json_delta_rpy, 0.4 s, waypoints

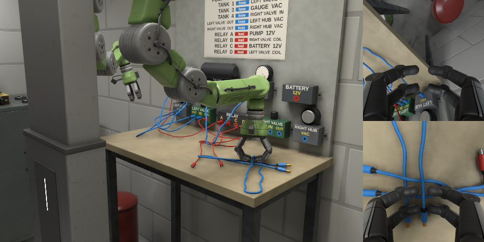R 441 -254 4, -8 -6 -99, -48 88 -1, 12, tips 19 -14 131, 18 14 131, -18 15 131, -18 -14 130. L 489 469 134, 22 -19 -96, 65 76 0, 14, tips 19 15 130, 18 -15 130, -18 -15 130, -18 15 130. Base. Camera -517 -888 395, 68 70 -21, 72 -70 0

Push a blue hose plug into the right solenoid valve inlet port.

{"right": {"position": {"x": 1.2, "y": 0.9, "z": -2.6}, "rotation": {"roll": 0.3, "pitch": 0.3, "yaw": 0.3}, "grip": 0.00, "thumb": {"thumb_x": 0.0, "thumb_y": 5.4, "thumb_z": 0.0}, "index": {"index_x": 0.0, "index_y": -8.1, "index_z": 0.1}, "middle": {"middle_x": 0.0, "middle_y": -5.5, "middle_z": -0.2}, "ring": {"ring_x": 0.0, "ring_y": 4.3, "ring_z": 0.3}}, "left": {"position": {"x": 0.5, "y": -0.1, "z": -0.2}, "rotation": {"roll": 0.0, "pitch": -0.1, "yaw": 0.1}, "thumb": {"thumb_x": 0.0, "thumb_y": -0.1, "thumb_z": 0.0}, "index": {"index_x": 0.0, "index_y": 0.1, "index_z": 0.1}, "middle": {"middle_x": 0.0, "middle_y": -0.3, "middle_z": 0.1}, "ring": {"ring_x": 0.0, "ring_y": -0.1, "ring_z": -0.1}}}
